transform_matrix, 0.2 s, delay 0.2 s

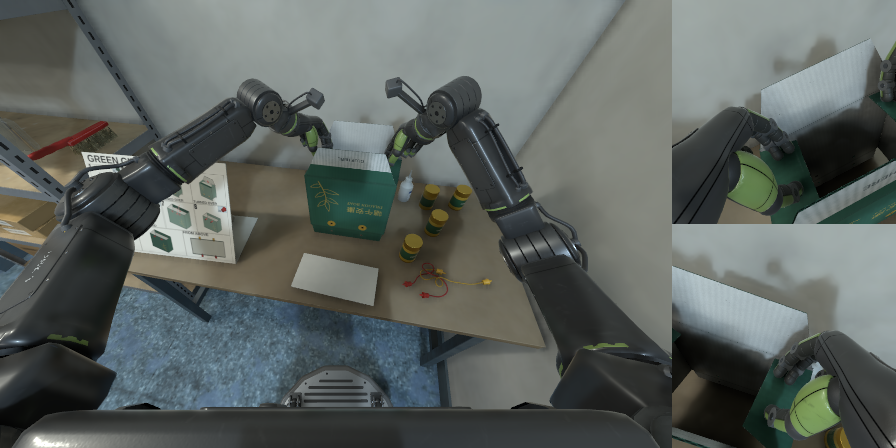R 607 -139 1048, 1 37 -93, 96 -25 -9, 31, tips 15 24 125, 24 70 126, 6 69 125, -10 40 67, -21 39 60. L 634 30 1048, -2 -36 -93, -96 26 -8, 32, tips 14 -24 125, 23 -70 126, 6 -70 125, -10 -40 66, -21 -39 60. Base. Head 0 50. Camera 102 0 1394, 64 0 -77, 0 -100 0
right matrix: 0.266 0.964 0.009 0.607 0.896 -0.251 0.367 -0.139 0.356 -0.089 -0.930 1.048; gripper: 0.031; thumb: 0.015 0.024 0.125; index: 0.024 0.070 0.126; middle: 0.006 0.069 0.125; ring: -0.010 0.040 0.067; little: -0.021 0.039 0.060
left matrix: -0.270 -0.963 -0.023 0.634 -0.898 0.260 -0.356 0.030 0.348 -0.076 -0.934 1.048; gripper: 0.032; thumb: 0.014 -0.024 0.125; index: 0.023 -0.070 0.126; middle: 0.006 -0.070 0.125; ring: -0.010 -0.040 0.066; little: -0.021 -0.039 0.060
base: 0.000 0.000 0.000
head: -0.001 0.871

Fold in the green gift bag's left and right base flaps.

right matrix: 0.264 0.963 -0.053 0.607 0.950 -0.250 0.186 -0.137 0.166 -0.100 -0.981 1.019; middle: 0.007 0.070 0.125
left matrix: -0.270 -0.962 0.039 0.633 -0.949 0.260 -0.176 0.027 0.159 -0.084 -0.984 1.020; thumb: 0.015 -0.024 0.124
head: 0.000 0.871
